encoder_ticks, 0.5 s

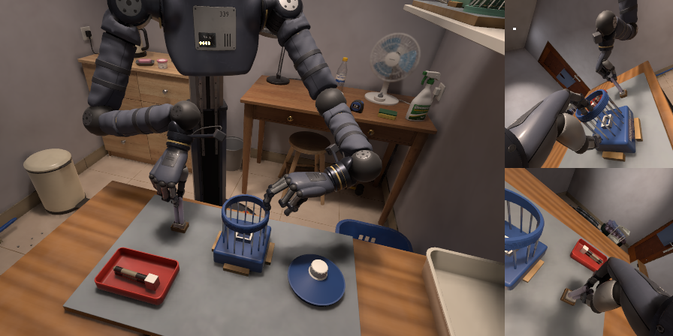R joints 14 26 -45 119 -8 -103 77, 438 -165 120, 0 0 -100, 83 -56 0, 0, tips 15 35 124, 16 54 126, 6 43 68, -9 40 61, -20 39 55. L joints 40 21 -35 60 104 -77 -88, 556 69 156, -3 -51 -86, 7 86 -51, 47, tips 15 -16 124, 24 -78 125, 6 -78 125, -10 -41 66, -21 -39 59. Torso joints 784. Base. Camera 1008 -162 614, -78 27 -57, 29 96 6
2208,2338,1541,3400,1952,876,2921,0,15,35,124,16,54,126,6,43,68,-9,40,61,-20,39,55,2507,2290,1647,2731,3236,1166,1052,47,15,-16,124,24,-78,125,6,-78,125,-10,-41,66,-21,-39,59,784,0,0,2048

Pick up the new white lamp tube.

2255,2359,1551,3491,1994,826,2863,0,16,42,122,17,46,123,6,44,64,-10,40,58,-21,40,52,2506,2292,1644,2729,3231,1168,1053,32,15,-16,124,23,-77,126,6,-69,123,-10,-41,66,-21,-39,59,784,0,0,2048
